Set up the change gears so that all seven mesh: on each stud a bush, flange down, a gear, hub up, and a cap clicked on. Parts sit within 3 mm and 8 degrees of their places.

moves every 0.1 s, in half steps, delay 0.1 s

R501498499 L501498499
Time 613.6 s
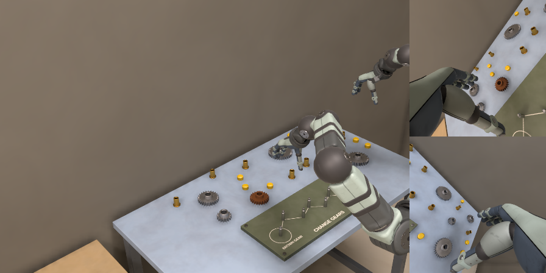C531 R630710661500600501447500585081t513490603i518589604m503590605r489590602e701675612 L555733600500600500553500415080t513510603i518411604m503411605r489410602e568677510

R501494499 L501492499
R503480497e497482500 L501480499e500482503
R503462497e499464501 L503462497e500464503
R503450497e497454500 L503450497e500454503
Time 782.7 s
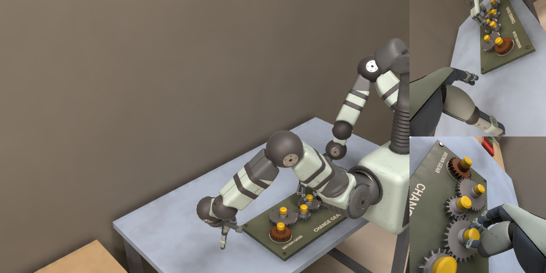C531 R575781612503600502401503484016t512524604i519551605m505552604r491537547e629677646 L501762545501600500464500407080t512510603i520411604m505411605r492466555e539667517

R504498501
R504496501
Rt503526490i499489496m499487495
Rm499487494
R504496501t503530487i498487495m499485493
Rt504533485i497486494m500484492
Rt503525490i498489496m500487494
R503498500t501509498i500496499m499495499
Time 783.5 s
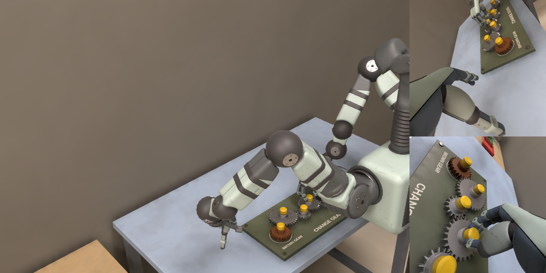C531 R575781612503600503401504484016t512524604i520551605m505553605r491537547e629676646 L501762545501600500464500407080t512510603i520411604m505411605r492466555e539667517

Rt499500500i501500500m498500500
Rt500499500i500501500m499501500
R503496500
R503490500t500500499i499501500m500501500
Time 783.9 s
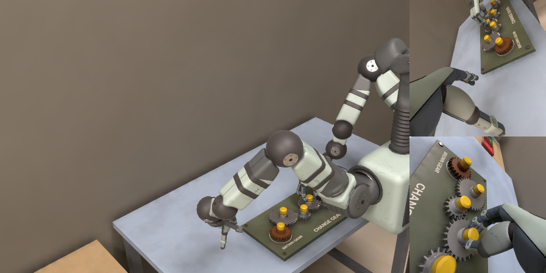C531 R575781612503600503401504484019t512522605i521553605m505554605r491537547e629676646 L501762545501600500464500407080t512510603i520411604m505411605r492466555e539667517

R503480503t500498500i499503500m500502500
R503466508500504500500t500494500i499507500m500507500r500499502
R504458520500510500500t500492500i499511499m500510499r500498505
R504458541499518501500t500491500i500512500m500511500r500498505
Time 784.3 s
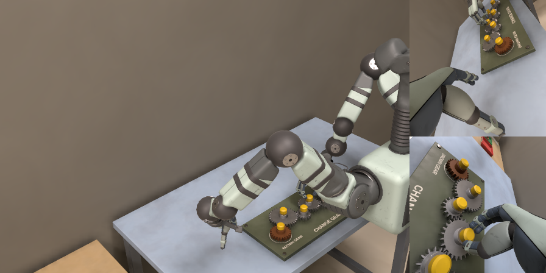C531 R575777613504600503401504485025t512520604i520556605m505557605r491536547e632673645 L501762546501600500464500407080t512510603i520411604m505411605r492466555e539667517

R502464564499524501500t500491500i500511500m500511500r500498505
R502468585500528503500t500490500i500510500m500511500r500499504
R503472596500530503500t500489500i500510500m500511500
R503476599500530503500t500488500i500511500m500511500
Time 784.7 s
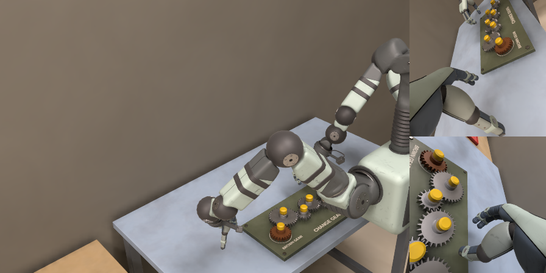C531 R575769625503600502400503501049t512509605i520570605m505571605r492534554e641669647 L501762545501600500464500407080t512510603i520411604m505411605r492466555e539667517

R503478596500530503500t500488500i500511500m500511500r500500501e538506523
R502480588500528503500t501489499i500508500m500511500
R503484575499524501500t501492499i500507500m500508500
R503488562499520501500i500505499
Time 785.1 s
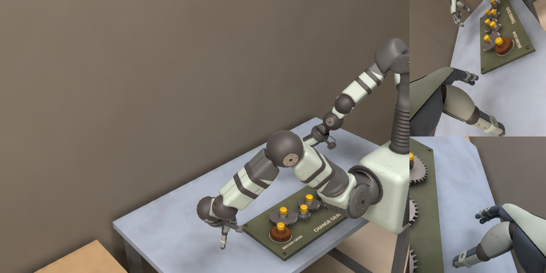C531 R574764645501600501403501523078t512494604i520584605m505585605r492534555e650669652 L501762546501600500464500407080t512510603i520411604m505411605r492466555e539667517

R503490548500516503500
R502492534501510501500
R503494524500506500500
R503496511500504500500
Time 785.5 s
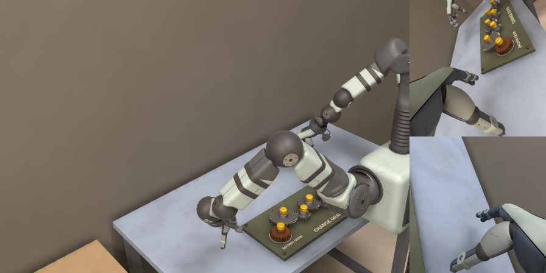C531 R574762656500600500406500534081t513490603i520586605m505589605r492534555e652670653 L501762546501600500464500407080t512510603i520411604m505411605r492466555e539667517

hold
hold
hold
R503500500
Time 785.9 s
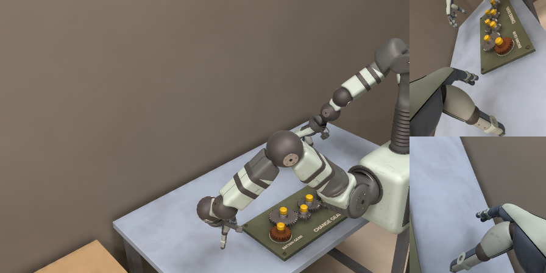C531 R574762657500600500407500536081t513490603i520586605m505589605r492534555e653670653 L501762546501600500464500407080t512510603i520411604m505411605r492466555e539667517

hold
hold
hold
hold
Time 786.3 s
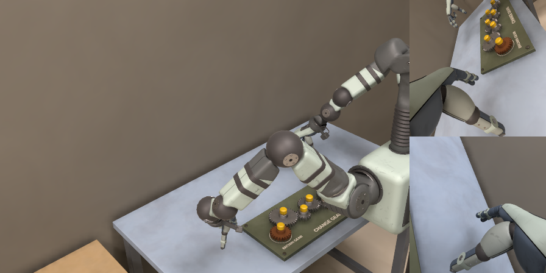C531 R574762657500600500406500535081t513490603i520586605m505589605r492534555e652670653 L501762546501600500464500407080t512510603i520411604m505411605r492466555e539667517

hold
hold
hold
hold
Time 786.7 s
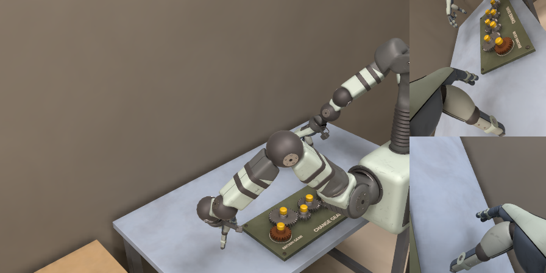C531 R574762657500600500406500535081t513490603i520586605m505589605r492534555e652670653 L501762546501600500464500407080t512510603i520411604m505411605r492466555e539667517

done
